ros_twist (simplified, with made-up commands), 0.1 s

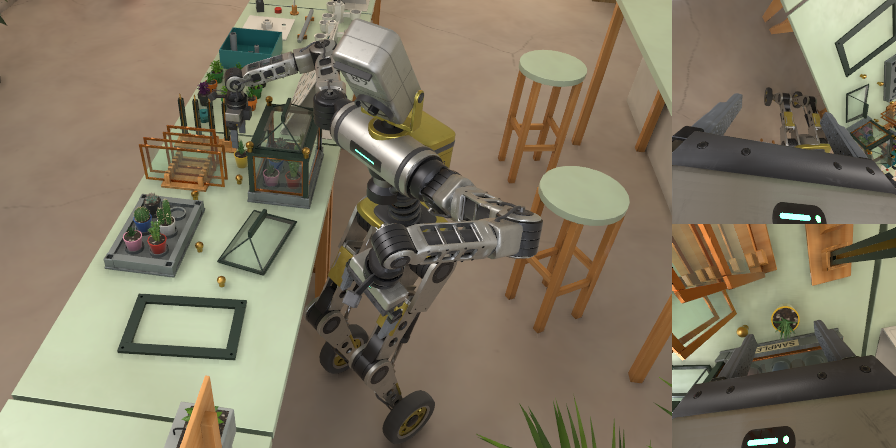R 119 -616 115, 0 0 -100, -71 -70 0, 80. L 419 375 382, 0 -26 -97, 0 -97 26, 110. Base. Camera 994 979 1315, -48 -58 -66, -79 61 4

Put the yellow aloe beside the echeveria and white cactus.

right_twist: {linear: {x: -0.015, y: 0.020, z: -0.126}, angular: {x: 0.00, y: 0.00, z: 0.00}}
right_gripper: {position: 0.080}
left_twist: {linear: {x: 0.000, y: 0.000, z: 0.000}, angular: {x: 0.00, y: 0.00, z: 0.00}}
left_gripper: {position: 0.110}
cmd_vel: {linear: {x: 0.000, y: 0.000}, angular: {z: 0.00}}
